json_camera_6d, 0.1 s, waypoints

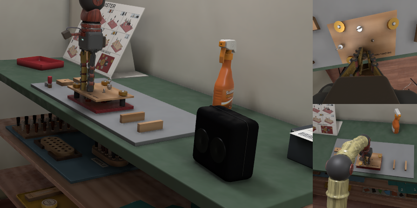R -222 -62 1530, -8 96 25, 47 26 -84, 14. Base. Camera 435, 7 -96 -26
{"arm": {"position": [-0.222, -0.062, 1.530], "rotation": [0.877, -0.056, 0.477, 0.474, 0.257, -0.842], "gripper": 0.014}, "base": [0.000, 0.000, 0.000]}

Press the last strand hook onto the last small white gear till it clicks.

{"arm": {"position": [-0.222, -0.063, 1.530], "rotation": [0.880, -0.055, 0.472, 0.469, 0.254, -0.846], "gripper": 0.000}, "base": [-0.001, 0.001, 0.000]}
